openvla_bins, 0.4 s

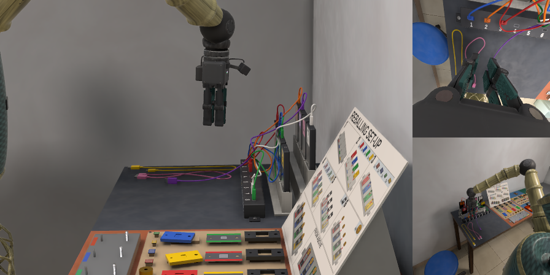R 21 -51 1745, -3 97 24, -19 23 -95, 21. Base. Camera 521, -3 -97 -23

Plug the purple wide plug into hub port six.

98 151 126 143 129 186 95 128 128 128
